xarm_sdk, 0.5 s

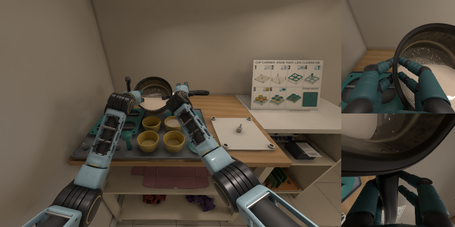R 784 -68 579, 96 -20 -20, 24 18 95, 0, tips 19 -7 131, 19 7 131, -19 7 130, -19 -6 131. L 748 176 566, 94 0 -33, 0 -100 0, 0, tips 18 6 130, 19 -6 130, -19 -6 130, -19 7 130. Base. Head 0 34. Camera 145 1 871, 82 0 -57, 0 -100 0
right.set_servo_cartesian([783.7, -68.4, 578.8, 102.1, 13.0, 81.1])
right.set_gripper_position(0)
right.move_thumb(18.6, -6.5, 131.2)
right.move_index(18.6, 6.6, 130.6)
right.move_middle(-18.6, 6.7, 130.4)
right.move_ring(-18.6, -6.4, 130.6)
left.set_servo_cartesian([748.2, 175.6, 566.3, 179.3, -70.9, 0.9])
left.set_gripper_position(0)
left.move_thumb(18.4, 6.4, 130.4)
left.move_index(18.6, -6.1, 130.5)
left.move_middle(-18.6, -5.7, 130.3)
left.move_ring(-18.6, 6.5, 130.4)
base.move(0.0, 0.0, 0.0)
head.move(0.1, 34.3)

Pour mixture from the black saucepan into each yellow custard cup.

right.set_servo_cartesian([776.8, -63.6, 582.1, 98.2, 11.7, 80.0])
right.move_thumb(18.6, -2.6, 129.7)
right.move_index(18.6, 2.7, 129.1)
right.move_middle(-18.6, 3.5, 128.6)
right.move_ring(-18.6, -3.3, 128.6)
left.set_servo_cartesian([743.5, 180.0, 567.7, 178.8, -77.0, 1.2])
left.move_thumb(18.7, -14.7, 118.4)
left.move_index(18.6, 29.8, 100.1)
left.move_middle(-18.6, 30.5, 99.6)
left.move_ring(-18.6, -30.0, 99.7)
